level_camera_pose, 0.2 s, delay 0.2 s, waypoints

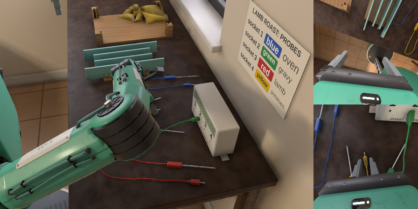R -19 724 758, 37 91 20, 47 0 -88, 23. L -369 461 1031, 0 100 0, 39 0 -92, 110. Camera 748, 0 68 73, 100 0 0
R495681440537591520547500412023 L408615508500600500539500408110

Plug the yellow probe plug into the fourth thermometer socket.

R495683440537591520547500412023
